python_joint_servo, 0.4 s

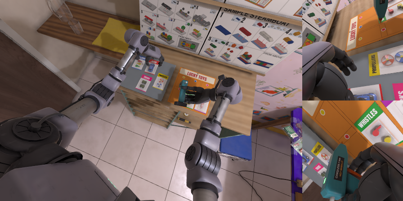R joints 45 -19 51 40 -103 85, 545 105 126, -43 90 -2, 7 2 -100, 44, tips 14 22 124, 23 80 126, 5 81 125, -13 74 122, -34 75 109. L joints 30 22 80 48 -85 -46, 591 356 80, 0 0 -100, -70 71 0, 54, tips 15 -12 124, 24 -81 125, 5 -81 125, -11 -40 66, -27 -37 60. Torso joints 457. Base. Camera 202 37 744, 27 24 -93, 66 -75 0
right.servo_j([0.783, -0.327, 0.898, 0.691, -1.801, 1.476])
right.gripper.move(0.044)
right.move_thumb(0.014, 0.022, 0.124)
right.move_index(0.023, 0.080, 0.126)
right.move_middle(0.005, 0.081, 0.125)
right.move_ring(-0.013, 0.074, 0.122)
right.move_little(-0.034, 0.075, 0.109)
left.servo_j([0.523, 0.388, 1.401, 0.832, -1.490, -0.795])
left.gripper.move(0.054)
left.move_thumb(0.015, -0.012, 0.124)
left.move_index(0.024, -0.081, 0.125)
left.move_middle(0.005, -0.081, 0.125)
left.move_ring(-0.011, -0.040, 0.066)
left.move_little(-0.027, -0.037, 0.060)
torso.move(0.457)
base.move(0.000, 0.000, 0.000)

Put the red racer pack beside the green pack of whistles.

right.servo_j([0.784, -0.326, 0.897, 0.692, -1.802, 1.477])
right.gripper.move(0.041)
right.move_thumb(0.014, 0.023, 0.124)
right.move_index(0.023, 0.077, 0.125)
right.move_middle(0.005, 0.079, 0.125)
right.move_little(-0.033, 0.075, 0.109)
left.servo_j([0.658, 0.412, 1.181, 0.941, -1.612, -1.133])
left.move_index(0.024, -0.081, 0.126)
left.move_ring(-0.011, -0.040, 0.067)
